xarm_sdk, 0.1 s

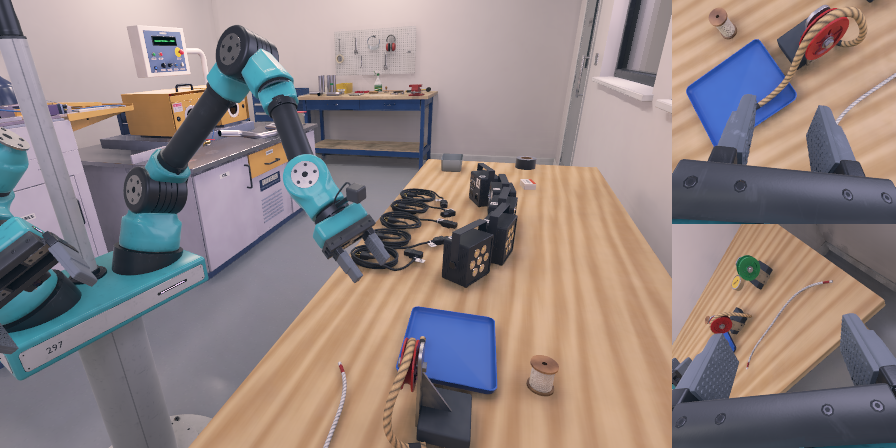R 564 -251 1087, 87 1 -49, -26 -84 -48, 94. L 746 159 1000, 74 -11 -66, -39 -88 -29, 48. Camera 1064 -360 1329, -55 74 -38, 81 58 -4
right.set_servo_cartesian([563.9, -251.1, 1087.1, -135.6, -46.7, -52.4])
right.set_gripper_position(850)
left.set_servo_cartesian([746.4, 158.8, 999.8, -156.6, -43.7, -40.5])
left.set_gripper_position(434)

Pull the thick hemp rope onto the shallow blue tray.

right.set_servo_cartesian([564.0, -251.3, 1087.1, -135.6, -46.6, -52.4])
left.set_servo_cartesian([772.4, 150.2, 956.9, -155.0, -41.6, -44.2])
left.set_gripper_position(398)
